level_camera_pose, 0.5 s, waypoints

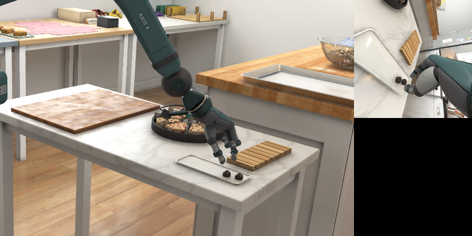R 168 478 1238, 33 87 -37, 75 0 66, 14, tips 15 27 124, 15 67 125, 6 44 74. Base. Camera 534, 2 30 95, 100 -8 0
R542620559533587463575500566014t500500500i500500500m500500500 B500500500

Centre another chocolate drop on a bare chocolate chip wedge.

R542629560547578458566500575013i501500500 B500500501
